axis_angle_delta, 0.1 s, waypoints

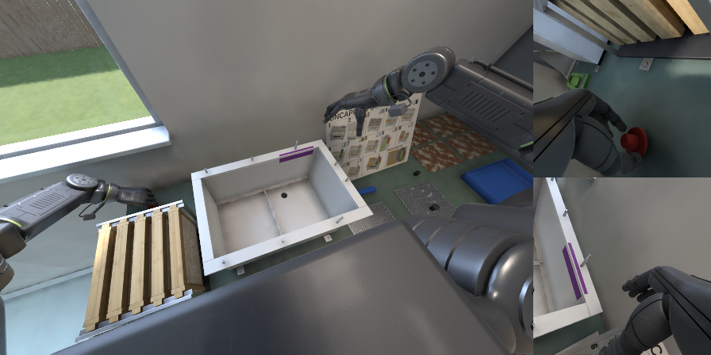R 423 -360 297, 0 0 -100, 82 57 0, 81, tips 13 -10 103, 18 89 104, 3 90 105, -11 90 102, -24 88 86. L 532 302 20, 24 -10 -97, 35 94 0, 18, tips 12 -18 105, 13 -61 105, 5 -37 62, -8 -34 56, -18 -33 50. Base. Head -19 57. Camera 119 -24 646, 51 -18 -84, -33 -94 0

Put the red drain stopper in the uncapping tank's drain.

right position: 0.0 0.0 0.0; rotation: -0.34 0.64 -0.69 0.4
left position: 0.0 0.0 0.0; rotation: 0.52 0.76 0.39 0.6; gripper: 1.2; thumb: 0.0 -0.6 0.0; index: 0.0 0.5 0.0; middle: -0.1 0.0 0.0; ring: 0.0 0.0 0.1; little: 0.0 0.0 0.0
base: 0.0 0.0 0.0
head: 0.8 -0.1
